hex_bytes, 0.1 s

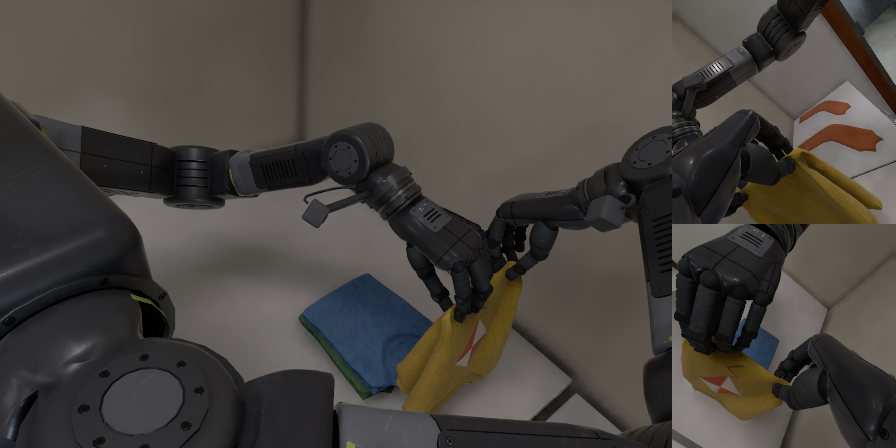R 266 408 422, -5 100 -8, -67 3 74, 5, tips 16 37 125, 21 56 126, 4 57 126, -13 51 122, -28 53 109. L 178 406 344, 39 89 -23, -60 44 67, 4, tips 15 -36 125, 21 -56 126, 4 -55 125, -12 -49 121, -28 -51 109. Base. Camera 682, 5 64 77, 100 -8 0

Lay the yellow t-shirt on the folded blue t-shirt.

7FF7F782A800800800FFF80080080080080080080080080080080080080080080080980982B8098007FFFFF800800800800800800800800800800800800800800800800800800
